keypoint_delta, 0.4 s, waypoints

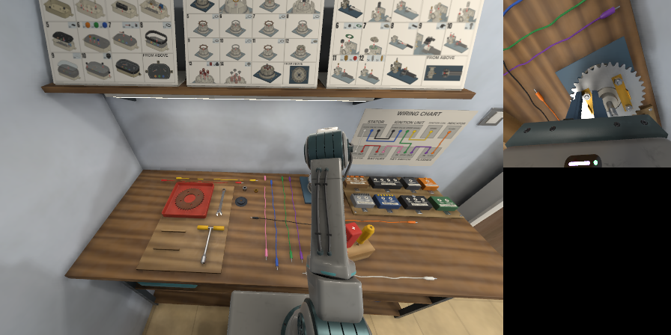R 342 659 639, 1 100 0, 41 0 91, 18. Base. Head 2 41. Camera 761, 0 66 75, 100 0 0

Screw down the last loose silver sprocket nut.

R500499500532501501466501499 B500500500
